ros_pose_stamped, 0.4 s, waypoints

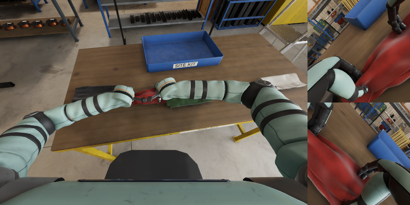R 474 -24 15, 0 2 -100, 98 19 0, 62, tips 13 2 104, 17 77 105, 3 77 105. L 449 118 15, 3 -3 -100, -98 -19 -2, 4, tips 13 -30 103, 18 -47 105, 3 -46 104. Base. Head 0 55. Camera 96 0 558, 52 0 -86, 0 -100 0
right_pose: {position: {x: 0.4738, y: -0.0238, z: 0.0146}, orientation: {x: -0.638, y: -0.770, z: -0.008, w: 0.006}}
right_gripper: {position: 0.0620}
right_thumb: {thumb_x: 0.0132, thumb_y: 0.0022, thumb_z: 0.1041}
right_index: {index_x: 0.0174, index_y: 0.0767, index_z: 0.1052}
right_middle: {middle_x: 0.0034, middle_y: 0.0770, middle_z: 0.1050}
left_pose: {position: {x: 0.4494, y: 0.1177, z: 0.0149}, orientation: {x: 0.770, y: -0.638, z: 0.021, w: 0.003}}
left_gripper: {position: 0.0041}
left_thumb: {thumb_x: 0.0129, thumb_y: -0.0297, thumb_z: 0.1034}
left_index: {index_x: 0.0181, index_y: -0.0465, index_z: 0.1046}
left_middle: {middle_x: 0.0030, middle_y: -0.0462, middle_z: 0.1045}
base: {forward: 0.0000, left: 0.0000, turn_left: 0.000}
head: {pan: 0.000, tilt: 0.959}

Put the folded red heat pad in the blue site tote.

right_pose: {position: {x: 0.4749, y: -0.0235, z: 0.0150}, orientation: {x: -0.638, y: -0.770, z: -0.006, w: 0.008}}
right_gripper: {position: 0.0630}
right_thumb: {thumb_x: 0.0131, thumb_y: 0.0019, thumb_z: 0.1041}
right_index: {index_x: 0.0175, index_y: 0.0771, index_z: 0.1054}
right_middle: {middle_x: 0.0035, middle_y: 0.0774, middle_z: 0.1046}
left_pose: {position: {x: 0.4490, y: 0.1181, z: 0.0110}, orientation: {x: 0.770, y: -0.638, z: 0.020, w: 0.003}}
left_gripper: {position: 0.0000}
left_thumb: {thumb_x: 0.0141, thumb_y: -0.0434, thumb_z: 0.0985}
left_index: {index_x: 0.0171, index_y: -0.0367, index_z: 0.1007}
left_middle: {middle_x: 0.0037, middle_y: -0.0437, middle_z: 0.1023}
base: {forward: -0.0001, left: 0.0000, turn_left: 0.000}
